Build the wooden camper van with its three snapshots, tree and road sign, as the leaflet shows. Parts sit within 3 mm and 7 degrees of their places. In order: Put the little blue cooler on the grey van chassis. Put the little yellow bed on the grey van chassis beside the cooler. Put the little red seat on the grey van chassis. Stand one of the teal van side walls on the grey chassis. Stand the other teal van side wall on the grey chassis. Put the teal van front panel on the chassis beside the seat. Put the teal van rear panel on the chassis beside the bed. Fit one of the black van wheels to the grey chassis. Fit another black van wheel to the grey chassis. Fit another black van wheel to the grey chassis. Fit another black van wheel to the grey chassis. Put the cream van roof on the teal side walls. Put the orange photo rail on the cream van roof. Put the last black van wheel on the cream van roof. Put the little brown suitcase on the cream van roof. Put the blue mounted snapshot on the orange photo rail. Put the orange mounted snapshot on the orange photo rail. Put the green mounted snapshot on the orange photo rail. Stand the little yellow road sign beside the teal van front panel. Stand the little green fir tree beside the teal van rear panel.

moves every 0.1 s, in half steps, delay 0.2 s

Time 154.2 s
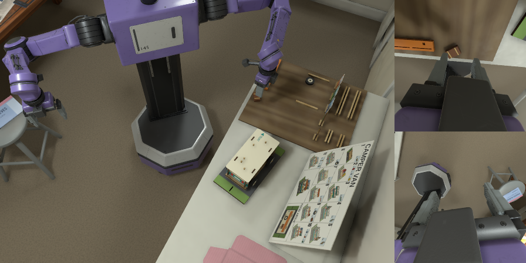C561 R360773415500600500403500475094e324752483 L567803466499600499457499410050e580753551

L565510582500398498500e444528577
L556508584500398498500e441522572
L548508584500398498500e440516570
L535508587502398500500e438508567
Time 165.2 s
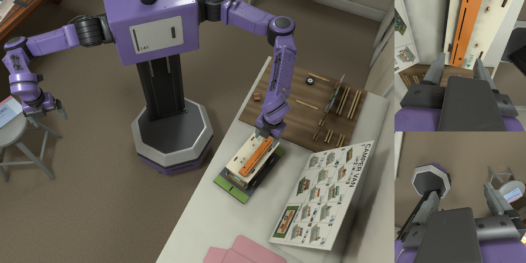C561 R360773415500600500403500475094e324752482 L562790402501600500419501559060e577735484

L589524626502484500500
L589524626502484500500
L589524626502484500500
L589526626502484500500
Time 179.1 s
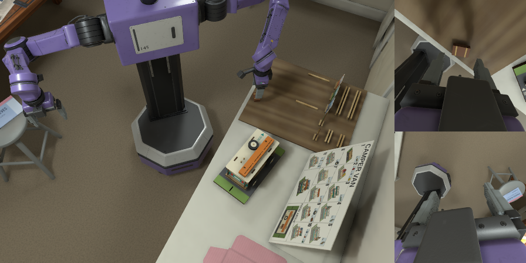C561 R360773415500600500403500475094e324752482 L560812470500600500507500400062e581742550

L500532498
L500540498500502500500
L500544498
L500544500
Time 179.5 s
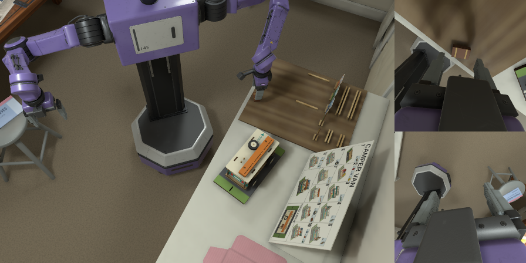C561 R360773415500600500403500475094e324752482 L560815470500600500507500400062e582742550

L500538500500500500500
L500530500
L500520500
hold
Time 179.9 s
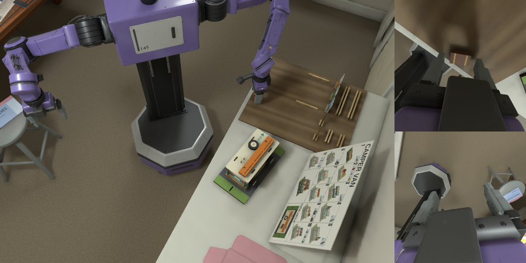C561 R360773415500600500403500475094e324752482 L561823470500600500506500400062e583742547

hold
hold
hold
L500500500500500500460
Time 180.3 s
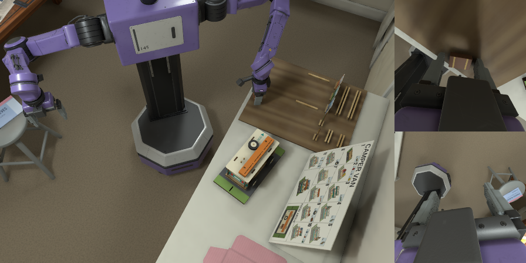C561 R360773415500600500403500475094e324752482 L560825470500600500506500400062e583743546

L500500500500500500460
L500500502500500500460
L500500502500500500490
L500500502500500500490
L500500500500500500490
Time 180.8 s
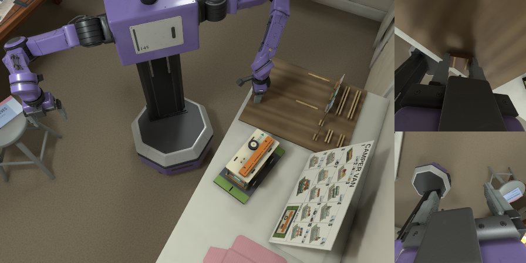C561 R360773415500600500403500475094e324752482 L560825470500600500506500400041e583743546

L500496500
L500490500
L501478496
L501464488500502500500
L499452469500506500500
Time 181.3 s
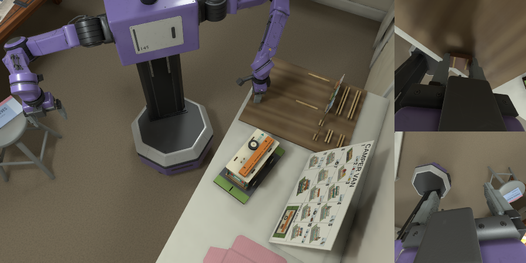C561 R360773415500600500403500475094e324752482 L560824470500600500506500400041e583743547

L494442447500510500500
L486436421500516500500
L477434400500522500500
L472434388500526500500
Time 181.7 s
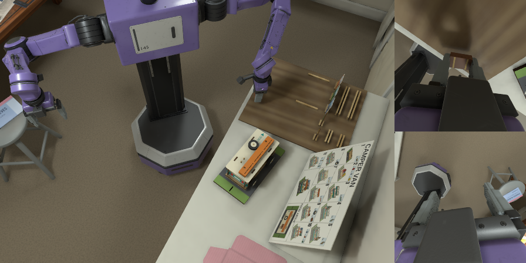C561 R360773415500600500403500475094e324752482 L560815464500600500502500400041e585742542

L465434380500530500500
L463434380500530500500
L460432377500532500500
L460436377500532500500e484470373
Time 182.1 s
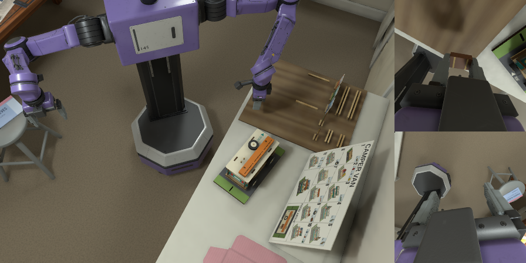C561 R360773415500600500403500475094e324752482 L555805445500600501486501401041e587738522

L458440375498532500500e474474376
L459448371498532501500e464478376
L458458368498534501500e454480376
L458468366498534500500e444486375
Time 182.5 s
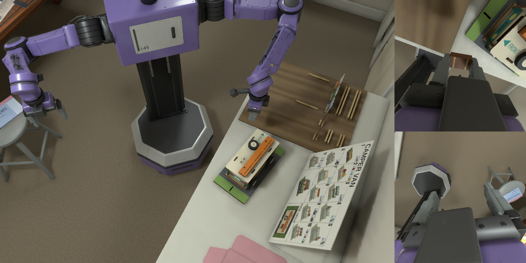C561 R360773415500600500403500475094e324752482 L549795426500600501469501405041e584733501

L457476364498536500500e435494379
L457482364498534500500
L459486364498534500500
L462494376498532500500
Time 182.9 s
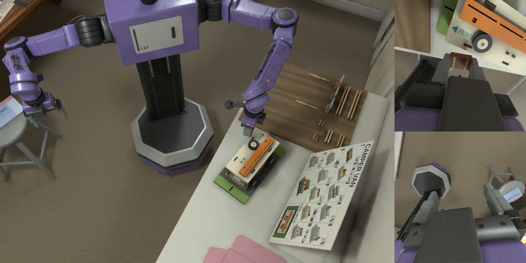C561 R360773415500600500403500475094e324752482 L543790404500600501452501412041e574731481

L469504392498528500500e415516416
L477516418498522500500
L487526445498514500500
L495528470498508500500
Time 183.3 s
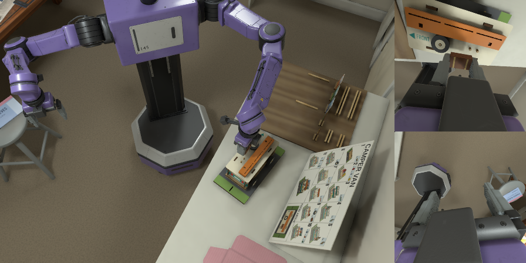C561 R360773415500600500403500475094e324752482 L537790386500600501438501421041e560733466

L499526485498504500500
L501518494
L500512498
hold
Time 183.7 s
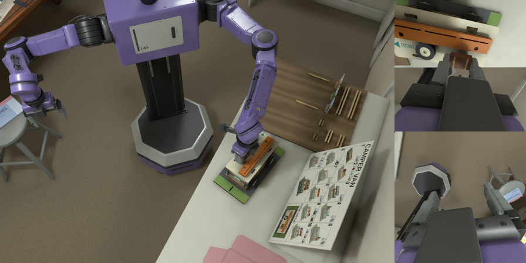C561 R360773415500600500403500475094e324752482 L536794382500600501435501424041e557735463

hold
hold
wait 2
L502502500
L502506500501500502500
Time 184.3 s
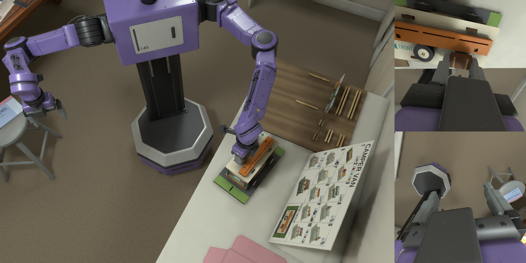C561 R360773415500600500403500475094e324752482 L536795382500600500435501424041e557735463

L501508502
L502508500
L500506500
L500506500
L500504498
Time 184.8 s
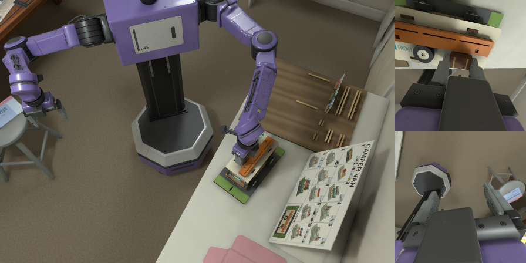C561 R360773415500600500403500475094e324752482 L536796382499600501435500424041e557736463

hold
R500500500 L497504495
L495504497
L494504499
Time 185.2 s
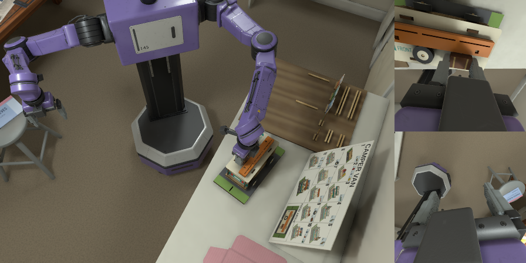C561 R360773415500600500403500475094e324752482 L536796382499600501435500424041e556736463

L498500501
L499500504
L501500502
L502504500
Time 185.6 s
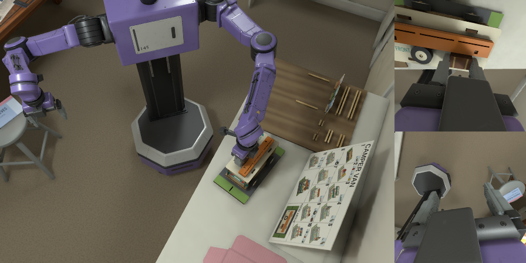C561 R360773415500600500403500475094e324752483 L536797382499600501435500424041e556736463

L502506499
L502508499
L502508499
L502508500
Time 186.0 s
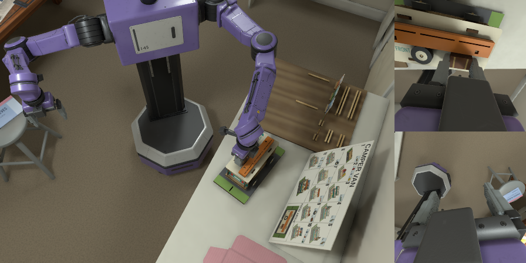C561 R360773415500600500403500475094e324752483 L536797382499600501435500424041e556737463

L502508500
hold
hold
L500502502
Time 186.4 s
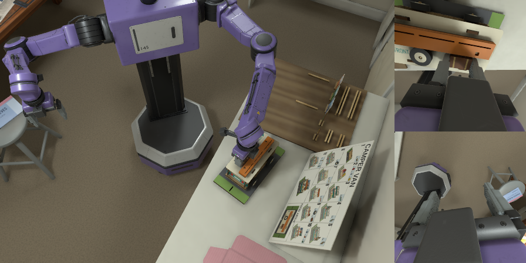C561 R360773415500600500403500475094e324752483 L536798382499600501435500424041e556737462

hold
hold
hold
L502502500500500500512
hold
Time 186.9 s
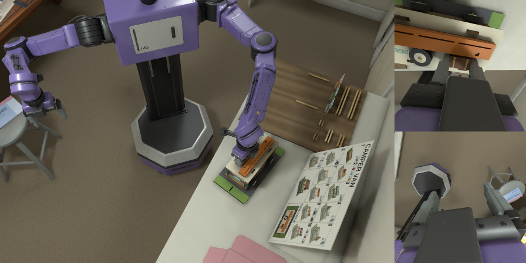C561 R360773415500600500403500475094e324752483 L536799382499600501435500424041e556737463

hold
hold
L498496500
L498488500
L500474500e501494502
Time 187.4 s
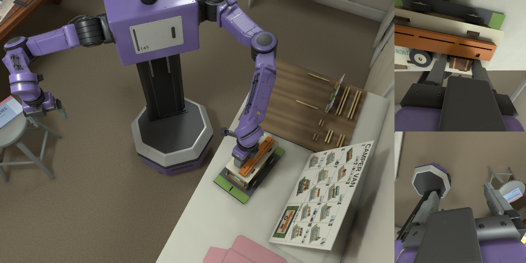C561 R360773415500600500403500475094e324752483 L536799382499600501435500424053e556737463

L503458503500502500500e505486505
L516450510500506500469e515482514
L532448522500512500500e529482524
L554462540501522502500e548486540
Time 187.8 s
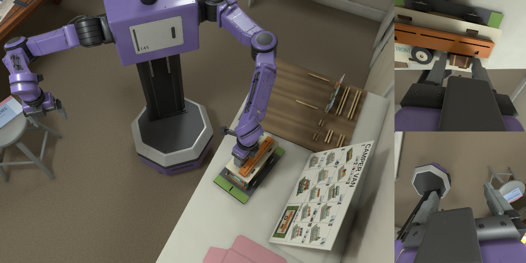C561 R360773415500600500403500475094e324752482 L536795382499600501435500424048e557735463

L579476558501530502500e566500557
L598492571501538504500
L608502580501542504500
L613508585501546504500
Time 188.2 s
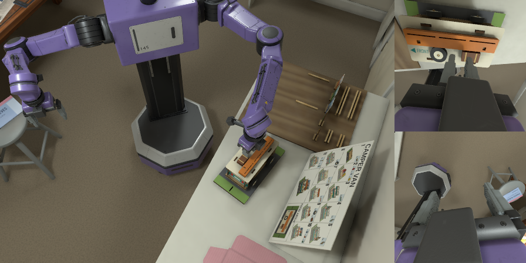C561 R360773415500600500403500475094e324752483 L545789388498600501427499432022e566734471

L615510587501546502500e565514588
L617512588501548502500e558520590
L617512588501546504500e551520588
L617512588501548504500e543518587
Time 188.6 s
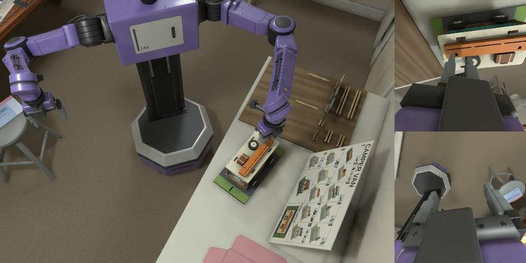C561 R360773415500600500403500475094e324752483 L562790401497600501412498452022e577736485

L617512588501546504500e537514583
L617512588501546504500e530510581
L617512588501546504500e523508576
L615514587501546504500e518506570
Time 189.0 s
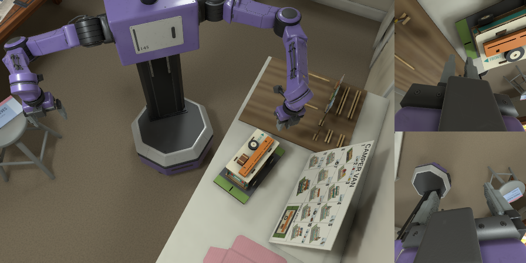C561 R360773415500600500403500475094e324752482 L581792415495600502403496476022e584739499

L615514586499546504500e514508563
L615514586499546504500e510508560
L615514586499546504500
L617514588499546504500
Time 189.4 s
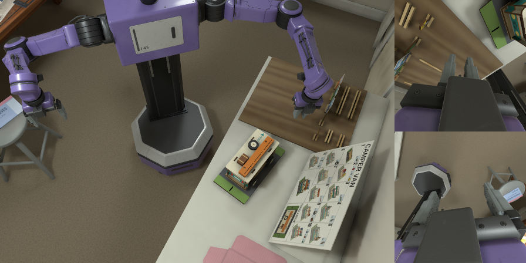C561 R360773415500600500403500475094e324752482 L599794429493600504400493501022e586740510

L615514586497546503500
L611516585497544503500
L604520579497542503500
L589524567499536504500
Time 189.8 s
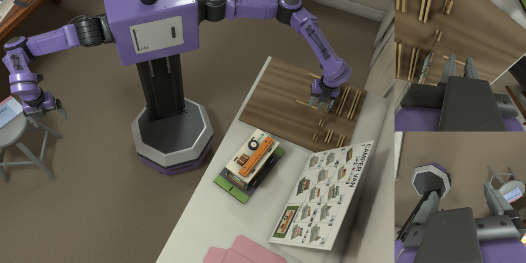C561 R360773415500600500403500475094e324752483 L617796442491600504404490526022e587740517

L568528551500528502500
L545528534500518500500
L524526518500510500500
L511518507
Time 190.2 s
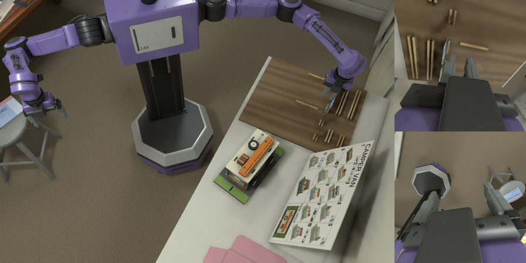C561 R360773415500600500403500475094e324752483 L631800453490599505411489544022e587741518

L502510500
hold
hold
hold
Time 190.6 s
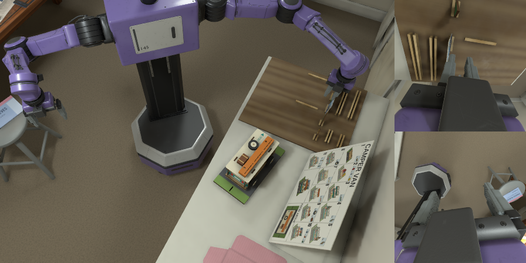C561 R360773415500600500403500475094e324752483 L633803454490599506412488547022e587742517

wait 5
L505502497
L512506495500502500500
L521512489
L528520486
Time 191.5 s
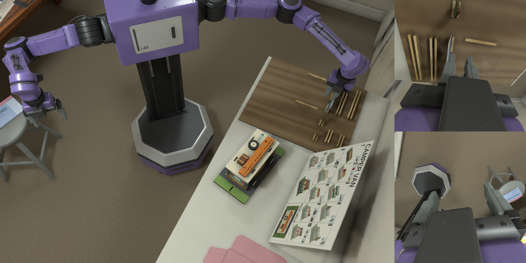C561 R360773415500600500403500475094e324752483 L633803454490599506412489547022e587742517

L528530488
L523538489
L514542495
L505540497
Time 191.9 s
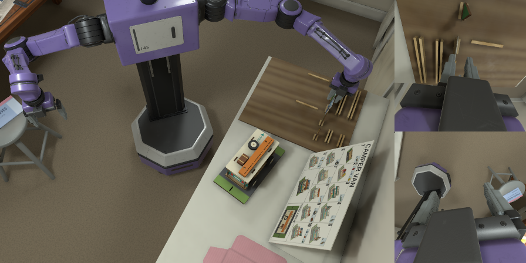C561 R360773415500600500403500475094e324752483 L637807452490599506413488547022e586743510

R500500500 L500532500
L498524500
L500514500
hold
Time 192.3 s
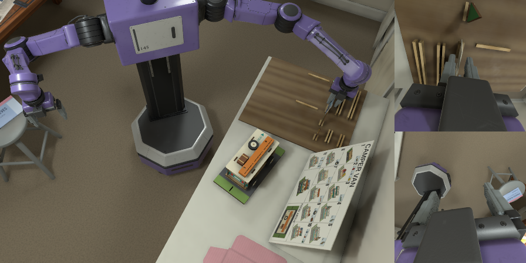C561 R360773415500600500403500475094e324752482 L638813452490599506413488547022e586745508

hold
hold
L500500500500502500478
hold
L500500502
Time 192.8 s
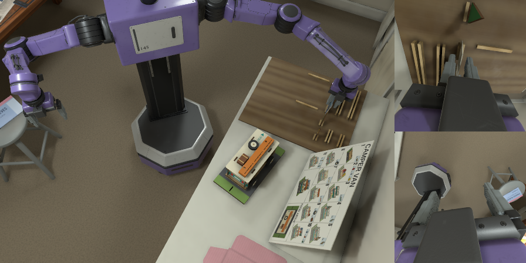C561 R360773415500600500403500475094e324752482 L638813452490599506413489547022e586745508

hold
hold
hold
L500498502500500500500
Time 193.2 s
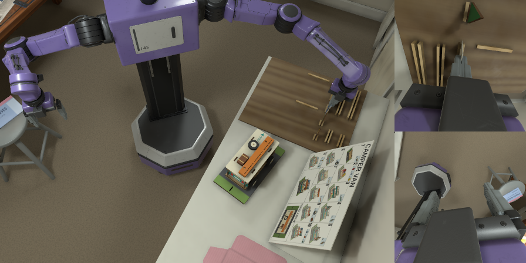C561 R360773415500600500403500475094e324752482 L638813452490599506413489548000e586745508

L500492502e501506502
L502484500
L502466499
L501448496
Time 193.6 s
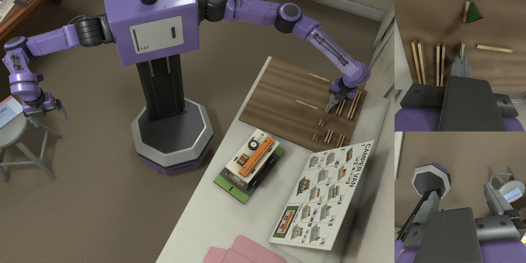C561 R360773415500600500403500475094e324752482 L638813452490599506413489548000e586746508

L492426490498500500500
L480410483498502500500
L460404470496504499500
L438406460497504497500
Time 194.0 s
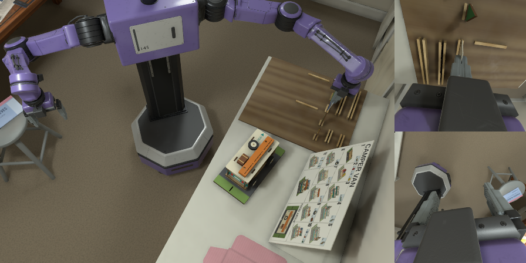C561 R360773415500600500403500475094e324752482 L637803451490599505413489548000e586743510

L414422448495506497500
L397438440493506494500
L383456432491508494500
L375468429491508494500e501498502
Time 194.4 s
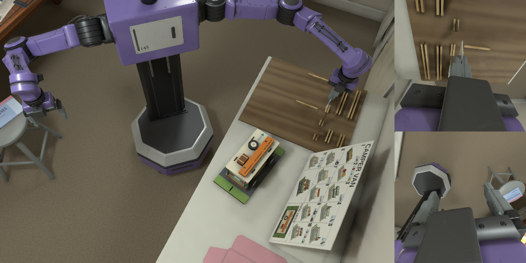C561 R360773415500600500403500475094e324752482 L626789443493600502414493551000e587739514

L370476425491508496500e500500492
L368478423491508496500e499502479
L367480422491508494500e495498468
L367480422491510494500e494498457
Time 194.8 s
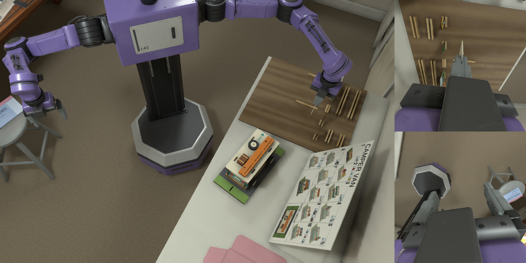C561 R360773415500600500403500475094e324752482 L607785432497600497416499555000e587738514

L367480422491510494500
L368478423491510494500
L368478423491508494500
L370478423491508494500e478490429
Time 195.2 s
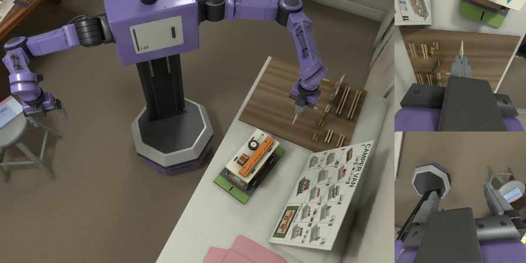C561 R360773415500600500403500475094e324752482 L586781419501600493419505559000e586738506

L374480424491508494500e473494424
L384484429491510494500e469494423
L407492434493508494500e469498431
L436502443493506494500
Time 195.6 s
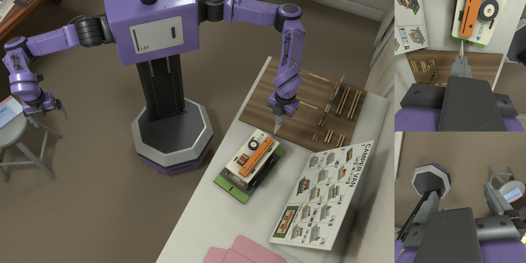C561 R360773415500600500403500475094e324752482 L566778407504599489422511562000e582736494

L470514454
L496522466
L510522478
L512516484
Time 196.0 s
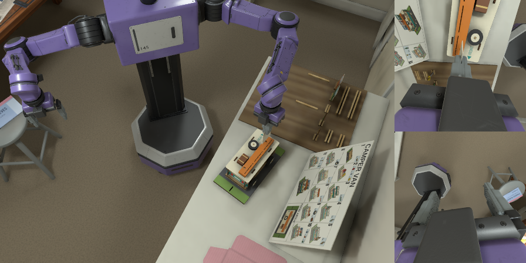C561 R360773415500600500403500475094e324752482 L558779399507599486424514564000e578737486

L508510492
L505504497
hold
hold
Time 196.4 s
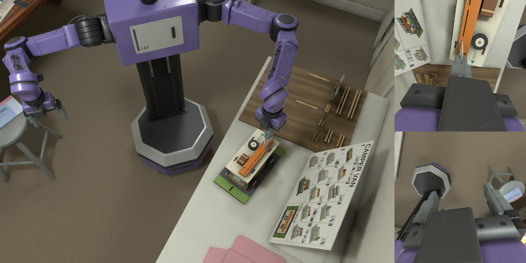C561 R360773415500600500403500475094e324752482 L560782397506599486424514564000e577737485

hold
L500504500
L500508498
L502510500
L502510500
L502508500
